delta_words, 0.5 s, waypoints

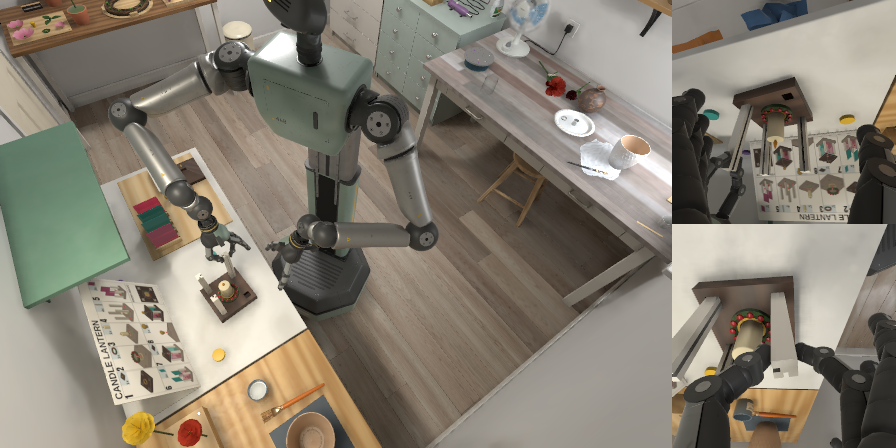R -351 1151 589, 15 97 -20, 75 2 66, 14, tips 0 -17 145, 23 78 145, 0 15 146, -23 78 145. L -163 1136 545, -48 86 -15, 24 -4 -97, 126, tips 0 76 145, 23 -74 147, 0 -74 147, -23 -74 147. Base. Camera 2105, 3 84 53, 100 -3 0

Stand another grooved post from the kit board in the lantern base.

R left 1 down 10 near 14 tipaway 5 close 14t500511496i500500500m500483493r500500500 L near 1i500500500m500500500r500500500 B500500500
